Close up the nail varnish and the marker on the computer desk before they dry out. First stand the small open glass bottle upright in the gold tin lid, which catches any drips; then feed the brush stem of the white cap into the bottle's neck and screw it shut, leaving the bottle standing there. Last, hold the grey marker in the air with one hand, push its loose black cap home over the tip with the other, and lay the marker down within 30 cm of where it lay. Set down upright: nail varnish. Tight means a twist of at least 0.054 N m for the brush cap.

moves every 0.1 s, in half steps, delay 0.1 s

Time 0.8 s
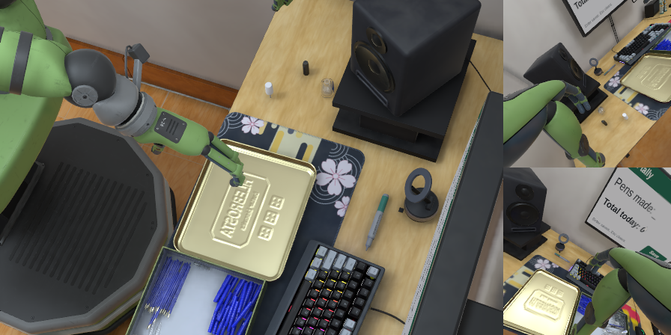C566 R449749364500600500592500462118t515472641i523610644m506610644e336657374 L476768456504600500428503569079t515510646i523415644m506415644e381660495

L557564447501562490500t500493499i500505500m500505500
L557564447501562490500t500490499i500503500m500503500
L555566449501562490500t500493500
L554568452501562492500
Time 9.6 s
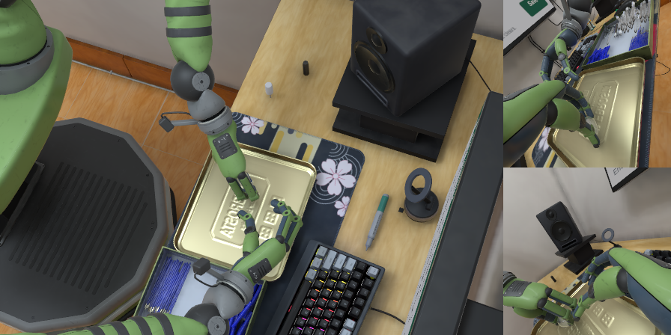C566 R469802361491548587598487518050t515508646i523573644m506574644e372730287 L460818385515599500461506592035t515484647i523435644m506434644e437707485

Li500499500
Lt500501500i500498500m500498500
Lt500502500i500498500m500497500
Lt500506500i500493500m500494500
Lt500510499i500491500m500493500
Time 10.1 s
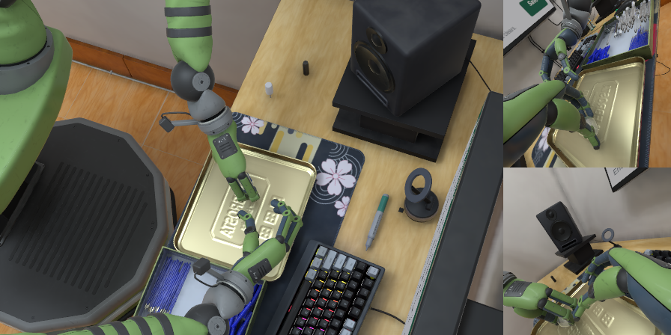C566 R469802361491548587598487518050t515508646i523573644m506574644e372731287 L460818385515599501461506592041t515487647i524432644m506431644e437707485

Lt500510499i500493500
Lt500508499m500497500
Lt500503499
Lt500499500
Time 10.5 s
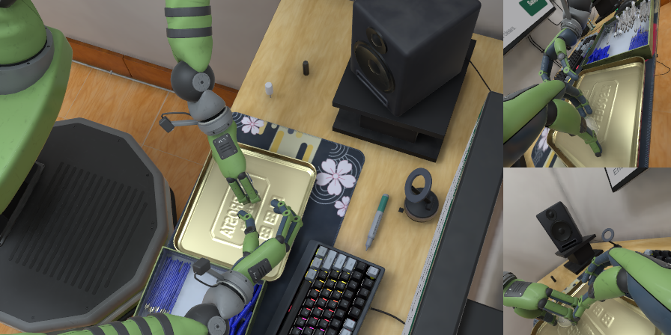C566 R469802361491548587598487518050t515508646i523573644m506574644e372730287 L460818385515599501461505592059t515498646i524424644m506424644e437707485

Lt500497500i499500500
hold
Lt500498500
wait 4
L498500502
hold
hold
hold
L498478500
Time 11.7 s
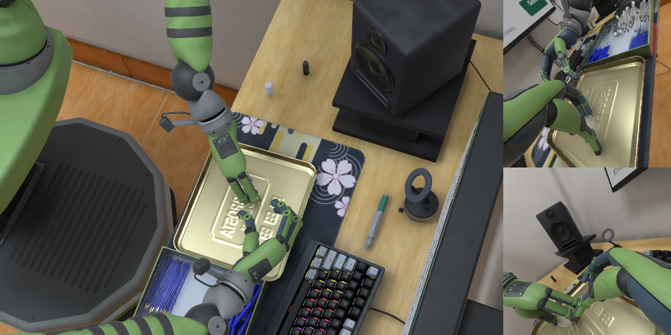C566 R469802361491548587598487518050t515508646i523573644m506574644e372730287 L460819385515599501461505592055t515494646i523424644m506424644e437707486

L498454500
L498414502e452414491
L499384506500496500500t500497500i500503500m500503500e430388490
L503380520498482498500t500491501i500509500m500509500
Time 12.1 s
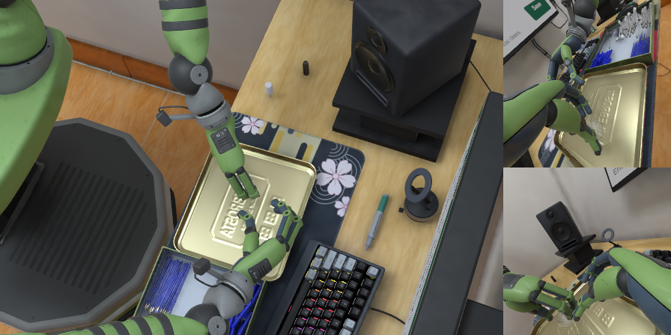C566 R469802361491548587598487518050t515508646i523573644m506574644e372730287 L460808386515599501461505592054t515493646i523424644m506425644e431696485

L505396534495462497500t500498501i500502500m500501500
L512426553493444495500t500494501i500504499m500502499
L514450565491436493500t500497500i500504500m500504500
L519470574491430491500t500497500m500505500e477490538
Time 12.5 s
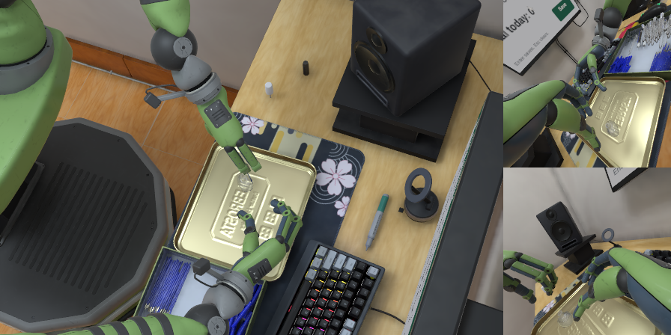C566 R469802361491548587598487518050t515508646i523573644m506574644e372731287 L462794393517599501439509579041t515486647i523431644m506430643e421685489

L520484580490430489500t500497499i500504500m500504500
L520494582490428489500t500497500m500500499
L520498582491428491500t500492500i500505498m500502499
L518498582491428491500t499500500i500501500m500501500e501502506
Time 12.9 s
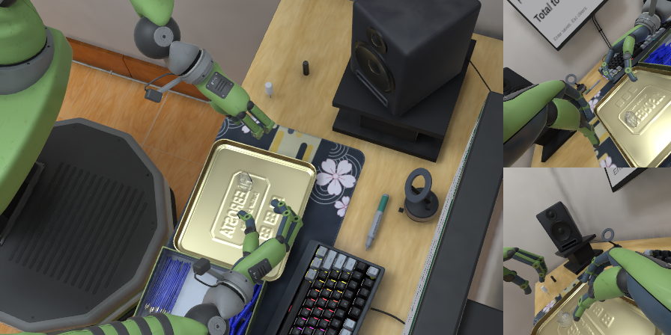C566 R469802361491548587598487518050t515508646i523573644m506574644e372731287 L465792406521598503414517548033t515482647i523435643m506433643e418684493

L520498582491428491500i500499501e505504503
R494506511 L518500582493430491500e508508501
R489516522 L520502582493430491500e512510496
R481530537 L520508580493430491500e519518493
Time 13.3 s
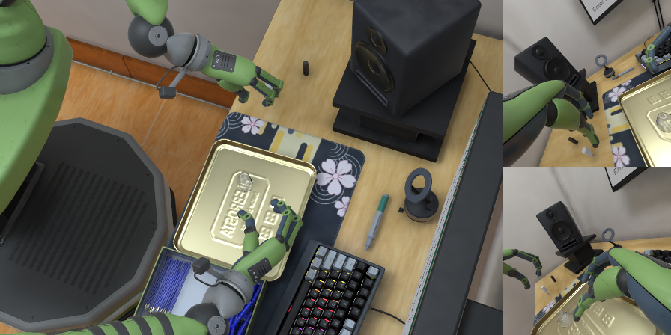C566 R469803363491548587598487518050t515508646i523573644m506574644e372731287 L469792419523597507403523509034t515483647i523435644m506434643e418685494

R475538548 L520518578491428491500e529526490
R472544557 L516536564491428491500e548546481
R472544557 L512552551493430493500e560562471
R475538550 L506554529495442493500e563568464
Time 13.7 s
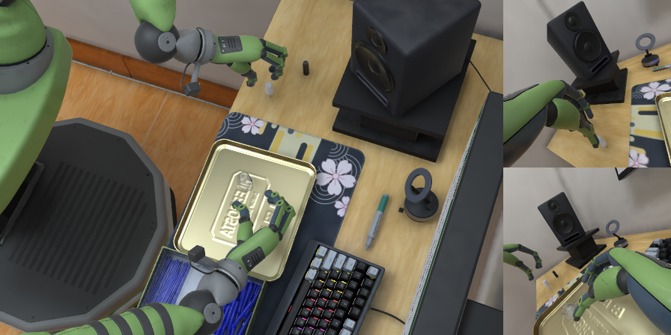C566 R465809371491548587598487518050t515508646i523573644m506574644e373737286 L472797431524596511409526469034t515483647i523435644m506434643e424690492

R479530537 L502548514497454494500
R487516522 L499530504497472496500
hold
hold
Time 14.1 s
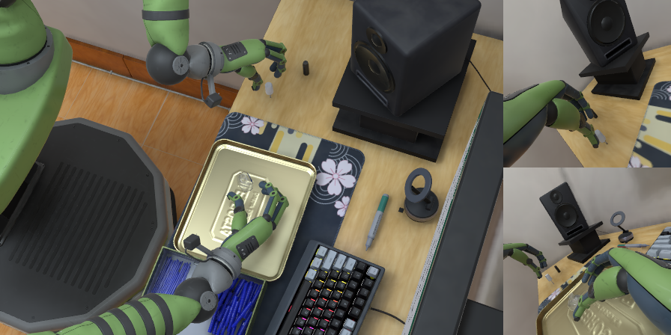C566 R463814375491548587598487518050t515508646i523573644m506574644e373741285 L473803433524596514417528451034t515483647i523435644m506434643e431697488

R498498502
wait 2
R492508515 L500516500t500499500i500501499
R488516530t500504501i500498500m500499500 L500532500t500495501i500504499m500501500
R482526545t500502500m500498500 L500548500t500498500i500502500
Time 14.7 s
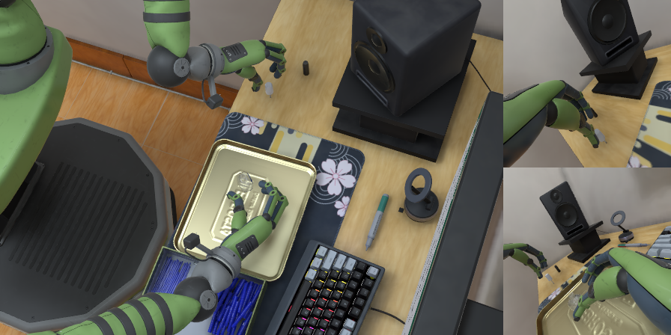C566 R462814377491548587598487518050t515508646i523573644m506574644e373742285 L473804433524596514418528451033t515483647i523435644m506434643e432699487

R485526547t500502500i500499500m500499500 L500548500t500497500i500501500
R487518534t500507501i500496499m500497500 L500534500t501493500i500504499m500502500
Rt500501500i500499500m500499500 L498518500t501500500i500501500m500500501
Rt500506501i500496500m500498500 Lt500503500i500499501m500501501
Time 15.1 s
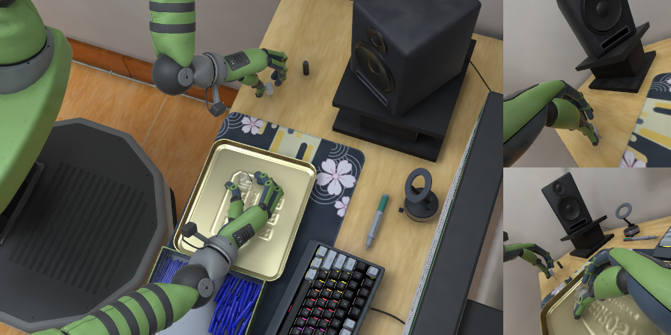C566 R460818383491548587598487518042t515514647i523570643m506571643e374747285 L473812433524596514418528451025t515477647i523439643m506436643e435704486

Rt500500499i500499500m500498500 Lt500499499i500501501m500502500
Rt500506500i500494500m500493500 Li500504500m500506499
Rt500510499i500490500m500488500 Li500506500m500506500
Rt500512499i500489500m500488500 Lt499495500i500505500m500505500
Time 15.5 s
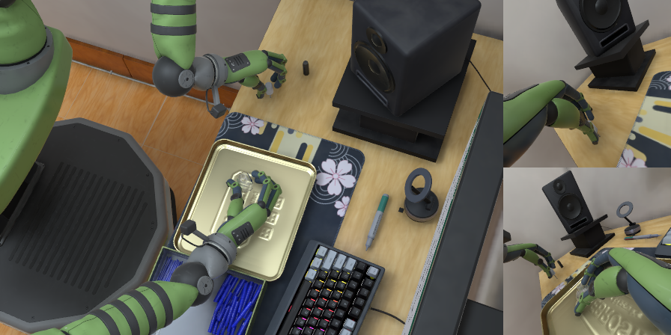C566 R460819384491548587598487518034t515517647i523566643m506566644e374747285 L473812433524596514418528451020t516475646i523441644m506439643e435704486

Rt499500500i500493500m500499500 Lt499495500i500505500m500505500
Rt499503500i499498498m500498497 Lt500495500i500505500m500505500
Rt500509501i498495497m500496497 Lt500501500i500505500m500501500
Rt501516501i498494497m500495498 Lt500495500i500503498m500501499
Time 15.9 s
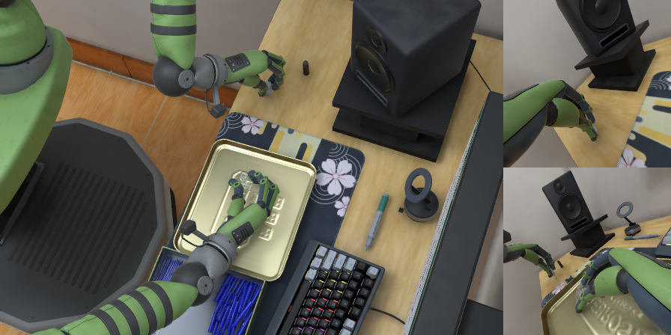C566 R460818384491548587598487518028t515520647i523562644m506564644e374747285 L473812433524596514418528451012t515472646i523446644m506444644e435704486

Rm500495498 Lt501489500i499505497m500502498
Rt501514500i499492498m500493498 Lt501485500i499505497m500503498
Ri499491497 Lt501490499i499504498
Lt501491499i499505498m500504498
